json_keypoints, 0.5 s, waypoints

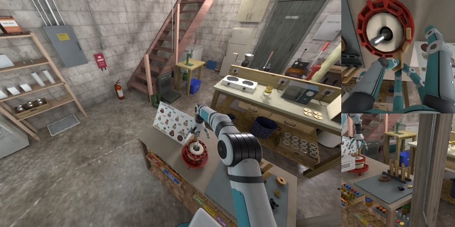R 574 463 235, -1 -1 -100, 75 66 -1, 9, tips 0 -10 147, 90 -29 145, 8 11 146, -8 11 146, -89 -29 145. Base. Camera 7 245 954, 57 49 -66, 65 -76 0
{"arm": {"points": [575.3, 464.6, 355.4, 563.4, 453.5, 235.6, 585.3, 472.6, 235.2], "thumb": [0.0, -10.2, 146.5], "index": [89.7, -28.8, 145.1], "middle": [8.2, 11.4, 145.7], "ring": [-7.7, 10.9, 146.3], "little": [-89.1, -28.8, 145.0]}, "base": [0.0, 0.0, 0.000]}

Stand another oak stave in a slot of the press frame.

{"arm": {"points": [574.8, 464.6, 305.9, 566.5, 456.6, 186.0, 581.6, 469.8, 185.8], "thumb": [0.0, 1.2, 140.4], "index": [89.3, -28.6, 145.2], "middle": [5.9, 3.6, 141.7], "ring": [-4.5, 1.4, 141.3], "little": [-89.9, -28.8, 145.1]}, "base": [0.0, -0.1, 0.000]}
